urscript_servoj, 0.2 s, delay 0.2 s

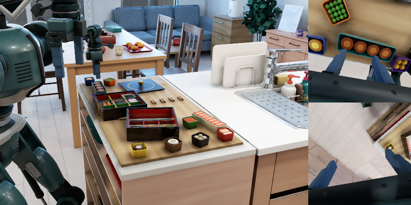R joints -21 135 46 97 -47 98 -143, 391 -273 360, 0 0 -100, 0 100 0, 110. L joints 102 127 -94 132 -91 98 35, 180 482 102, 1 -1 -100, 51 -86 1, 58. Torso joints 376. Base. Camera 750 -1057 590, -17 92 -37, 98 18 0
servoj([-0.3724, 2.3563, 0.8091, 1.6880, -0.8118, 1.7175, -2.5015]) # right
rq_move(0) # right
servoj([1.7804, 2.2244, -1.6428, 2.3036, -1.5955, 1.7191, 0.6153]) # left
rq_move(119) # left
set_torso([0.376])
set_base([0.000, 0.000, 0.0000])

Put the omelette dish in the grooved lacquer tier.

servoj([-0.3730, 2.3575, 0.8094, 1.6850, -0.8113, 1.7190, -2.5028]) # right
servoj([1.6599, 2.4054, -1.5670, 2.1025, -1.5964, 1.6584, 0.2284]) # left
set_torso([0.375])
set_base([0.000, 0.000, 0.0001])
